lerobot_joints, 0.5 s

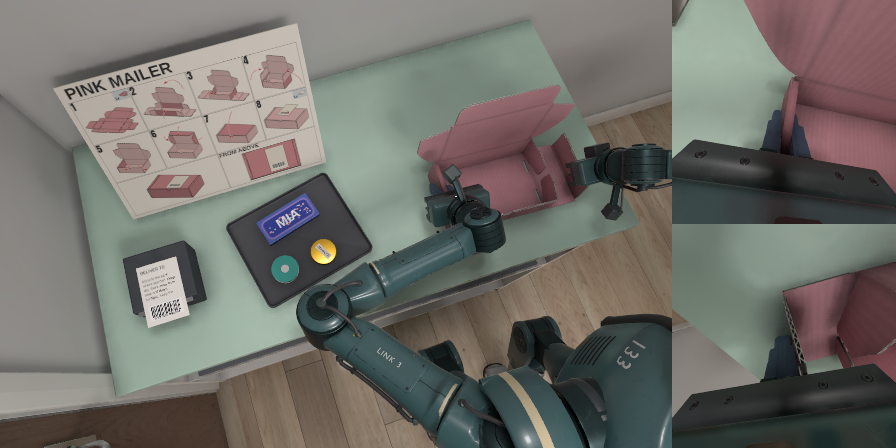R joints 86 46 -101 117 -121 73 -103, 467 -166 16, 38 0 -92, -1 100 0, 0. L joints 65 40 -84 120 -153 84 -98, 492 126 29, 68 1 -74, 1 -100 -1, 9. Torso joints 373. Base. Camera 188 422 958, 29 -7 -95, -25 -97 0
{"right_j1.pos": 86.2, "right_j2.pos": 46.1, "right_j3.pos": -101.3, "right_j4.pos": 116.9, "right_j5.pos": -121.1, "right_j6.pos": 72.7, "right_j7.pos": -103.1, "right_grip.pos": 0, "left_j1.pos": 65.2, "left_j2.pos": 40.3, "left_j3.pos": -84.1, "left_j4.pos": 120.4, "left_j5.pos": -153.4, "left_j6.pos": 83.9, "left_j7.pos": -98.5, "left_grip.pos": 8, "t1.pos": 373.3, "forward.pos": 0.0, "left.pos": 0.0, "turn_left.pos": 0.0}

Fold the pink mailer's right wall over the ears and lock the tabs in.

{"right_j1.pos": 89.1, "right_j2.pos": 43.4, "right_j3.pos": -98.9, "right_j4.pos": 117.0, "right_j5.pos": -116.7, "right_j6.pos": 76.6, "right_j7.pos": -102.6, "right_grip.pos": 0, "left_j1.pos": 64.4, "left_j2.pos": 40.1, "left_j3.pos": -84.9, "left_j4.pos": 120.1, "left_j5.pos": -154.7, "left_j6.pos": 83.2, "left_j7.pos": -98.1, "left_grip.pos": 0, "t1.pos": 372.7, "forward.pos": 0.0, "left.pos": 0.0, "turn_left.pos": 0.0}
